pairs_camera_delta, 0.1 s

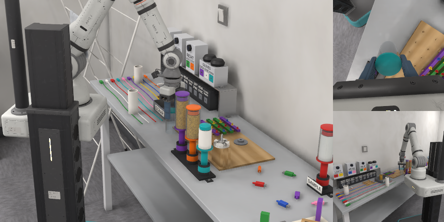R 23 10 2172, 0 93 37, 57 -30 77, 52. Base. Camera 919, 0 -93 -36

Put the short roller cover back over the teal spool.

position x=+0 y=-8 z=-3 grip=-3 | base forward=+0 left=+0 turn_left=+0.0
